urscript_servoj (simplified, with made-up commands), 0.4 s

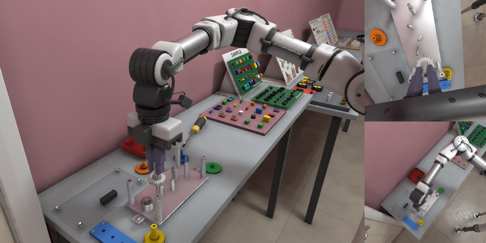R joints -12 106 -93 103 -75 84 5, 457 446 914, 0 -1 -100, -95 -33 0, 11. Torso joints 590. Base. Camera 12 692 1275, 73 -52 -44, -58 -82 1
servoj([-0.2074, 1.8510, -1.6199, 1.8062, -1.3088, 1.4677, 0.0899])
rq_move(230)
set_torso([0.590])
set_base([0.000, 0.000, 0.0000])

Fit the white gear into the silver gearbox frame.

servoj([-0.2115, 1.8208, -1.6587, 1.8168, -1.3471, 1.4346, 0.0988])
rq_move(235)
set_base([0.000, 0.000, 0.0001])
